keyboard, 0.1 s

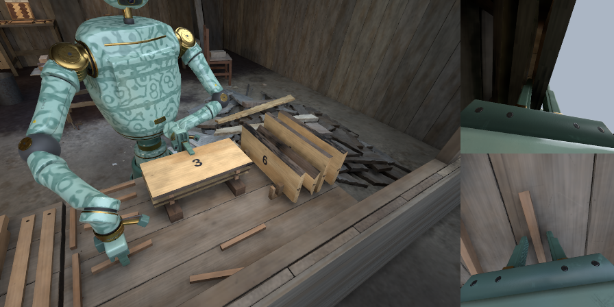R -297 655 335, 0 100 0, 54 0 -84, 38. L -135 549 687, 51 0 -86, 0 -100 0, 20. Base. Camera 671, 2 61 79, 100 -3 0

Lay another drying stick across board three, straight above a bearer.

R> w1 x38 L> x20
